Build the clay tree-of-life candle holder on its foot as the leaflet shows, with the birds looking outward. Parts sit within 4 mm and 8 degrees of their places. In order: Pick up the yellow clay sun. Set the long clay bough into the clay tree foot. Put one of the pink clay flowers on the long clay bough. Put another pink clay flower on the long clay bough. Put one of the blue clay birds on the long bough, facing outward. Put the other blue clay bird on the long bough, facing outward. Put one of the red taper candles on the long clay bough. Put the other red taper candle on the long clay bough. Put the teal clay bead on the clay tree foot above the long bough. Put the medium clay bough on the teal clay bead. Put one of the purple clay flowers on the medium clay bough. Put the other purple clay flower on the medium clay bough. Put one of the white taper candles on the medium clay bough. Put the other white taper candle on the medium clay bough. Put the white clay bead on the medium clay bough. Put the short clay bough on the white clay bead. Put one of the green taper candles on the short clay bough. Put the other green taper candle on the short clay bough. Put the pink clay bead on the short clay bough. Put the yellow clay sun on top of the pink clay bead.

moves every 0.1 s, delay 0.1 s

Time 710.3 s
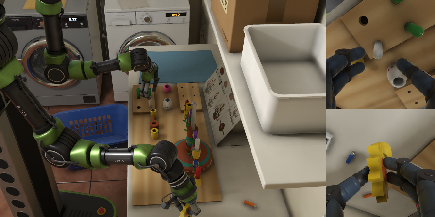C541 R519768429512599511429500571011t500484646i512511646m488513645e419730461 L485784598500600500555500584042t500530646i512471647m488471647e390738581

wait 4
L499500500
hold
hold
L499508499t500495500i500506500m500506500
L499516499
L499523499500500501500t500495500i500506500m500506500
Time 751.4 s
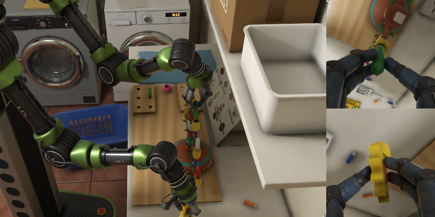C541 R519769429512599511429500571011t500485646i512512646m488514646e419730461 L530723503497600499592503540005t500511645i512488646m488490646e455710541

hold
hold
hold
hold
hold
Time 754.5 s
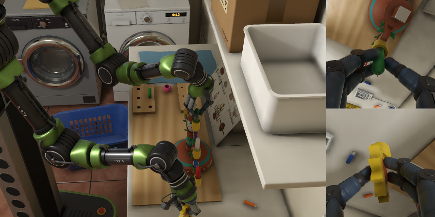C541 R519769429512599511429500571011t500485646i512512646m488514646e419730461 L531731503496600499592504540005t500512645i512489646m488490646e454711542

L499498501t500500499i500501500m500501500
Lt500502500i500498500m500498500
L499499501t500503500i500497500m500497500
Lt500503500i500496500m500496500
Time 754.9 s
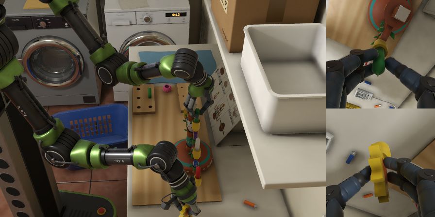C541 R519769429512599511429500571011t500485646i512512646m488514646e419730461 L531730503496600499592504540009t500514645i512487647m488488646e454711542

Lt500507500i500492500m500491500
Lt500515500i500485500m500484500
L498497502
L498491502
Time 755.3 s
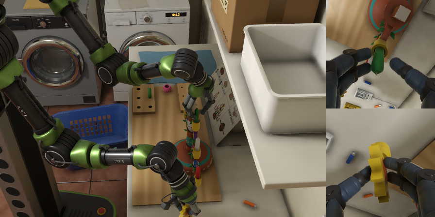C541 R519769429512599511429500571011t500485646i512512646m488514646e419730461 L531730503495600499592504540035t500527645i512475647m488475646e454711542

L499484502
L499478502
L497477504
L491482512
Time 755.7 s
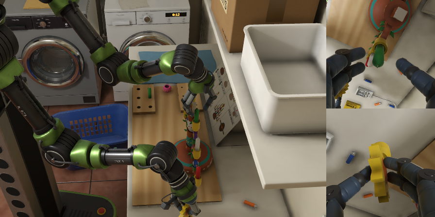C541 R519769429512599511429500571011t500485646i512512646m488514646e419730461 L531725503496600499592504540041t500530645i512471647m488471646e455710541

L485490523500499500500
L477500537500498500500
L471509549500497499500
L468516557500496499500
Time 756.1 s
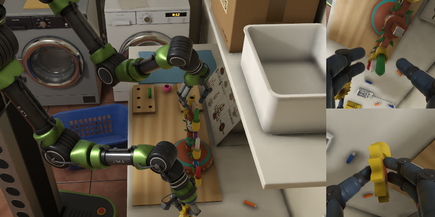C541 R519769429512599511429500571011t500485646i512512646m488514646e419730461 L525724512496600499591504541042t500530645i512471647m488471646e451715546

L468521561500496499500
L469524562501496500500
L470526561501496500500
L472528561501496500500
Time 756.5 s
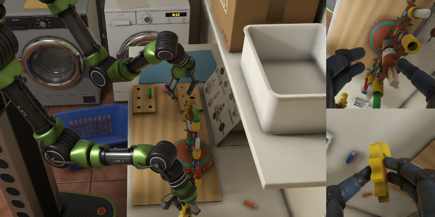C541 R519768429512599511429500571011t500485646i512512646m488514646e419730461 L515731532497600499589503545042t500530645i512471647m488471646e441726559

L473530561500496499500
L474532560500496499500
L474533560500496499500
L475534560501495500500
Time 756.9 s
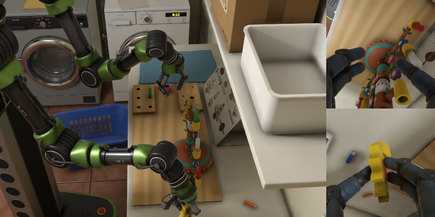C541 R519768429512599511429500571011t500485646i512512646m488514646e419730461 L507741551498600499587502549042t500530645i512471647m488471646e427734570

L476535560501495500500
L477536559501495500500
L478536558501496499500
L478537558500496499500
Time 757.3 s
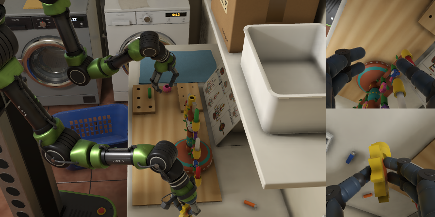C541 R519768429512599511429500571011t500485646i512512646m488514646e419730461 L500753570498600499584502554042t500530645i512471647m488471646e412738579

L478537558500495499500
L478538558500495499500
L479539558501495499500
L479540557501495499500
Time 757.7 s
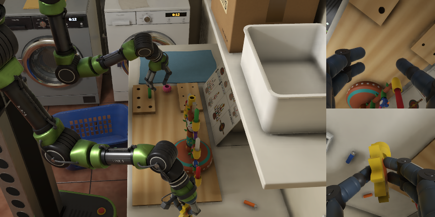C541 R519768429512599511429500571011t500485646i512512646m488514646e419730461 L494765589499600498581501558042t500530645i512471647m488471646e399739582

L479540557501495500500
L480539554501495500500
L481537551501495500500
L483531543501496499500
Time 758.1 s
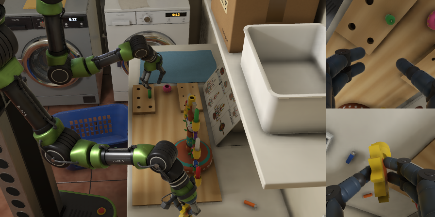C541 R519768429512599511429500571011t500485646i512512646m488514646e419730461 L488778607499600499578501562042t500530645i512471647m488471646e391738580

L487523533501497499500
L491514520
hold
hold
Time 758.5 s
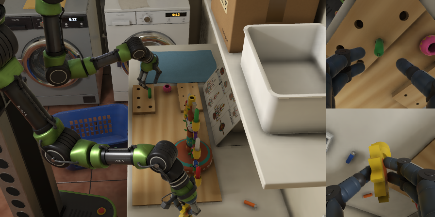C541 R519768429512599511429500571011t500485646i512512646m488514646e419730461 L485784615500600499576501564042t500530645i512471647m488471646e389738578

hold
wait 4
L499499499
hold
hold
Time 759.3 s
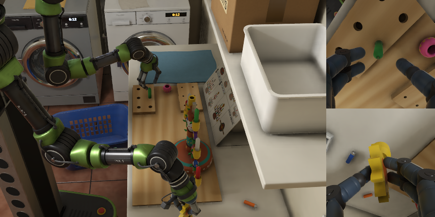C541 R519768429512599511429500571011t500485646i512512646m488514646e419730461 L484784615500600500576500564042t500530645i512471647m488471646e389738578

hold
L499508500t500496500i500504500m500504500
L499517500500499500500i500505500
L499524500t500496500i500505500m500504500
L499525500t500496500i500505500m500504500
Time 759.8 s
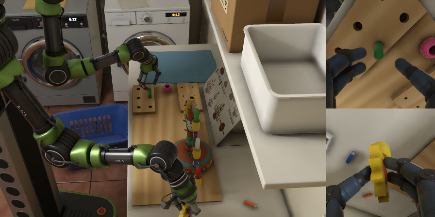C541 R519768429512599511429500571011t500485646i512512646m488514646e419730461 L484787615500600500576500565035t500527645i512475647m488474646e389738578

L499521500t500498500i500501500m500501500
L499515500t500497499i500502499m500502499
Lt500498500i500502500m500503500
Lt500498500i500502500m500502500
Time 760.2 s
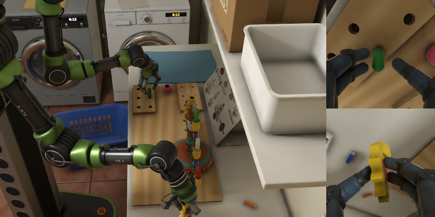C541 R519768429512599511429500571011t500485646i512512646m488514646e419730461 L485794615500600500576501565029t500524645i512478646m488477646e389738578

L499501500t500495499i500504499m500504499
Lt500499500i500501500m500501500
Lt500498500i500502500m500501500
Lt500502501i500498501m500498501
Lt500497501i500504501m500503501
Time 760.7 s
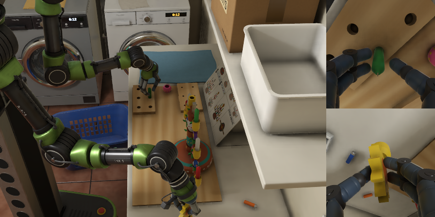C541 R519768429512599511429500571011t500485646i512512646m488514646e419730461 L485794615500600500576500565024t500521645i512480646m488479646e388738578

hold
Lt500496500i500505500m500505500
Lt500495500i500506500m500505500
Lt500495500i500506500m500505500
Lt500495500i500506500m500505500
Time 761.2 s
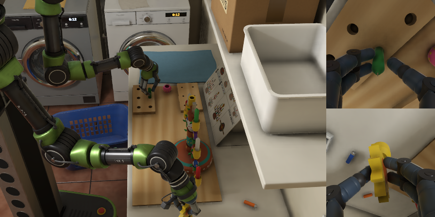C541 R519768429512599511429500571011t500485646i512512646m488514646e419730461 L485794615500600500576500565014t500516645i512486647m488484647e388738578

Lt500495500i500506500m500505500
Lt500499500i500501499m500505500
Lm500505500
Lt500496498i500505498m500502499
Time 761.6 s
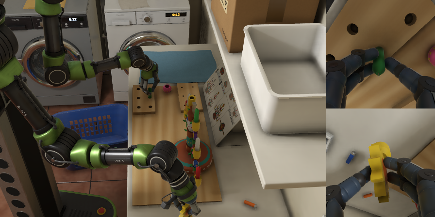C541 R519768429512599511429500571011t500485646i512512646m488514646e419730461 L485794615500600500576500565008t500514646i512488647m488489647e388738578

Lt500491497i500508498m500503498
Lt500491497i500508498m500504498
L499495501t500492497
L499487501m500505498
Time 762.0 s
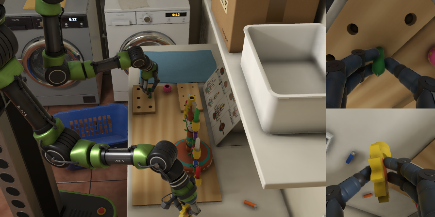C541 R519768429512599511429500571011t500485646i512512646m488514646e419730461 L485794615500600500576500565005t500512645i512489647m488489647e388738578

L500479500
L500473498
L504468492500501500500
L509463483499503500500
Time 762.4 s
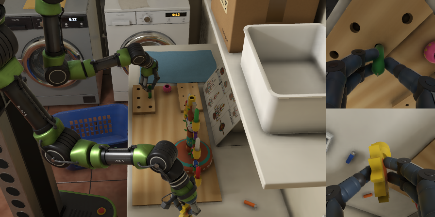C541 R519768429512599511429500571011t500485646i512512646m488514646e419730461 L485788614500600500576500565005t500512645i512489647m488489647e389738578

L515459473499504500500
L519455464499505500500
L522452458500505500500
L524450454499506501500t500492497i500509497m500506498
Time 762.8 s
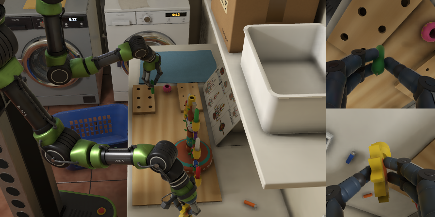C541 R519768429512599511429500571011t500485646i512512646m488514646e419730461 L490775606500600499579500562005t500512645i512489647m488489647e394739581

L525450453499506501500t500491496i500509496m500507497
L526450453499506501500i500510496
L526451452499505500500
L526451452499505500500t500491496
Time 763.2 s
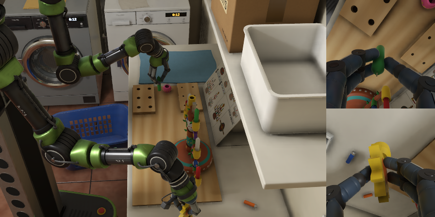C541 R519768429512599511429500571011t500485646i512512646m488514646e419730461 L498759591499600499583501556005t500512645i512490647m488490646e407738581

L526453451499506501500t500492497i500508497m500505498
L526453451499506501500t500493497
L527455449499506501500t500494498i500507497m500504498
L528456449499505500500
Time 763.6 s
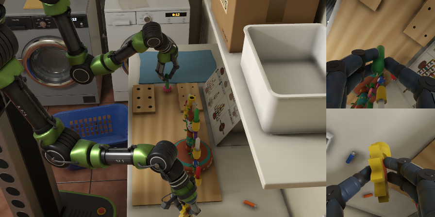C541 R519768429511599511429500571011t500485646i512512646m488514646e419730461 L507744575499600499586502551005t500512645i512490647m488489646e424736577

L528458448500505500500
L529460447500505500500
L529463445500506501500
L530466444499506501500
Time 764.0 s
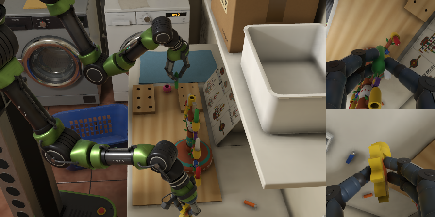C541 R519768429512599511429500571011t500485646i512512646m488514646e419730461 L517731558498600499589502546005t500512645i512490647m488489646e440729569

L529472447499505500500
L526479452499504500500
L520489462499503500500
L513499475
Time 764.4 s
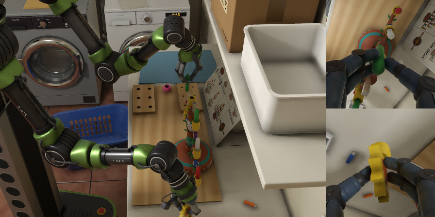C541 R519769429511599511429500571011t500485646i512512646m488514646e419730461 L526723541497600499591503541005t500512645i512490647m488489646e451721560

L507504487
L502504495500501499500
hold
hold
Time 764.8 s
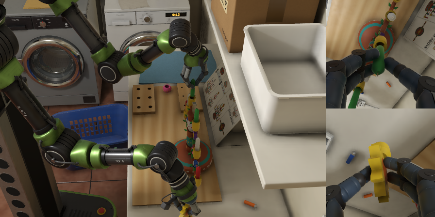C541 R519768429512599511429500571011t500485646i512512646m488514646e419730461 L529723536497600499592503540005t500512645i512490647m488489646e452720558

hold
hold
L499501501501500501500
L499503501
L499505501
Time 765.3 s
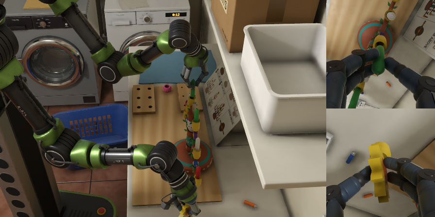C541 R519769429512599511429500571011t500485646i512512646m488514646e419730461 L529724536497600500592503540005t500512645i512490647m488489646e452720558

L499506501501500500500
L498506501
L498507501
L498507501
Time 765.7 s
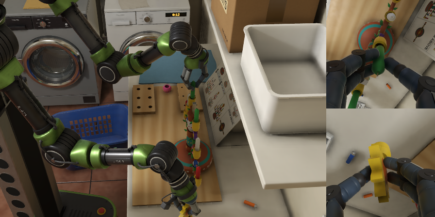C541 R519768429512599511429500571011t500485646i512512646m488514646e419730461 L529726536497600501592503540005t500512645i512490647m488489646e451720558

L499507501
L499499501t500492497i500508497m500505498
Lt500491497m500506498
hold
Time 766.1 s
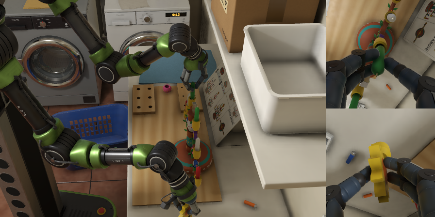C541 R519768429512599511429500571011t500485646i512512646m488514646e419730461 L529726536497600501592503540005t500512645i512490647m488489646e451721558

hold
Li500509497
hold
hold
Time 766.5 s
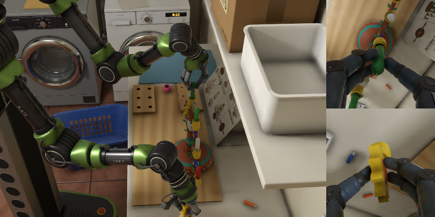C541 R519769429512599511429500571011t500485646i512512646m488514646e419730461 L529726536497600501592503540005t500511645i512489647m488489646e451721558

L499497501
L499492501
L499491501
Lt500493497i500508497m500505498
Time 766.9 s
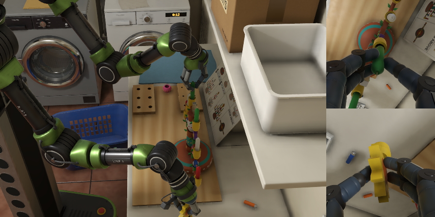C541 R519768429512599511429500571011t500485646i512512646m488514646e419730461 L529725536497600501592503540005t500511645i512489647m488489646e451720558

Lt500494497
hold
hold
hold
